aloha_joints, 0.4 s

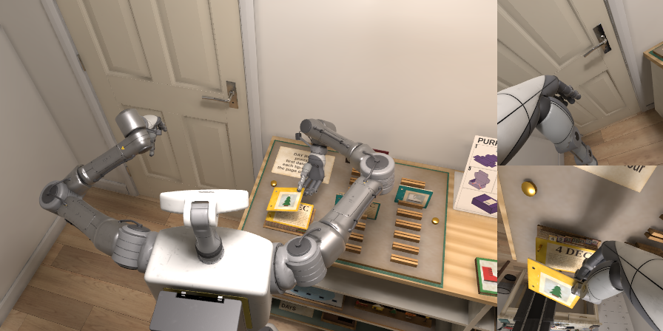R joints 76 50 -81 82 132 -105 80, 515 -197 156, -91 40 -8, -4 -29 -96, 0, tips 18 46 134, 24 59 136, 7 59 135, -11 56 130. L joints 39 69 -18 131 60 -94 55, 585 336 290, 0 0 -100, -100 0 0, 104, tips 9 10 133, 25 -112 135, 7 -113 135, -11 -113 131. Torso joints 715. Base. Camera -467 -243 1523, 61 14 -78, 15 -99 -6
[0.688, 1.196, -0.322, 2.281, 1.049, -1.642, 0.957, 1.00, 0.009, 0.010, 0.133, 0.025, -0.112, 0.135, 0.007, -0.113, 0.135, -0.011, -0.113, 0.131, 1.326, 0.880, -1.408, 1.427, 2.299, -1.833, 1.390, 0.00, 0.018, 0.046, 0.134, 0.024, 0.059, 0.136, 0.007, 0.059, 0.135, -0.011, 0.056, 0.130, 0.715, 0.000, 0.000, 0.000]

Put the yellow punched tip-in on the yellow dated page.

[0.687, 1.196, -0.322, 2.281, 1.049, -1.642, 0.957, 1.00, 0.009, 0.010, 0.133, 0.025, -0.112, 0.135, 0.007, -0.113, 0.135, -0.011, -0.113, 0.131, 1.315, 0.859, -1.433, 1.400, 2.290, -1.817, 1.367, 0.00, 0.019, 0.066, 0.125, 0.023, 0.046, 0.129, 0.006, 0.051, 0.131, -0.011, 0.056, 0.130, 0.715, 0.000, 0.000, 0.000]
